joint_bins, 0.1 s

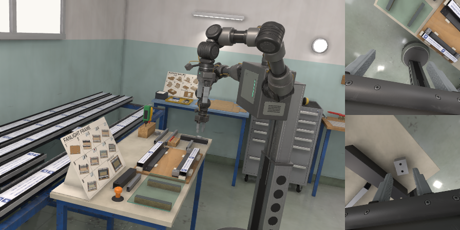R joints 74 81 -122 121 -48 -24 -5, 260 -485 889, 0 0 -100, -81 -58 0, 43. L joints 144 39 -134 102 -78 38 141, 488 368 1310, 0 0 -100, 0 -100 0, 110. Torso joints 876. Base. Camera 834 1790 1593, -15 -96 -25, -99 13 11

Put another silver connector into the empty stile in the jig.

124 125 127 124 134 128 126 100 128 128 128 127 128 128 128 255 128 128 128 128
